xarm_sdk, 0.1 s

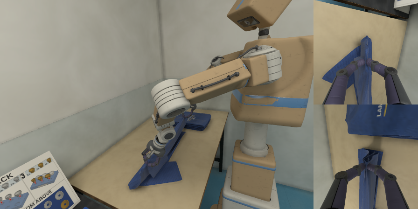R 497 -313 163, 50 0 -87, -87 -5 -50, 1, tips 0 -8 146, 0 10 146. L 462 316 164, 50 1 -87, 86 5 50, 1, tips 0 9 146, 0 -9 147. Base. Camera 54 862 692, 49 -82 -31, -87 -49 -9
right.set_servo_cartesian([496.7, -312.6, 162.8, -150.1, -1.3, -87.2])
right.set_gripper_position(7)
right.move_thumb(0.0, -7.7, 146.0)
right.move_index(0.0, 10.0, 146.2)
left.set_servo_cartesian([461.7, 315.5, 164.0, 150.0, 1.2, 92.8])
left.set_gripper_position(6)
left.move_thumb(0.0, 8.6, 145.9)
left.move_index(0.0, -8.8, 146.5)
base.move(0.0, 0.0, 0.0)

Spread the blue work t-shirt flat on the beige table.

right.set_servo_cartesian([487.3, -312.2, 150.4, -150.0, -1.3, -87.2])
right.set_gripper_position(0)
right.move_thumb(0.0, 16.6, 132.2)
right.move_index(0.0, -23.5, 125.7)
left.set_servo_cartesian([453.0, 315.3, 151.5, 149.9, 1.3, 92.8])
left.set_gripper_position(0)
left.move_thumb(0.0, -15.5, 132.2)
left.move_index(0.0, 24.0, 125.1)
base.move(0.0, 0.1, 0.0)
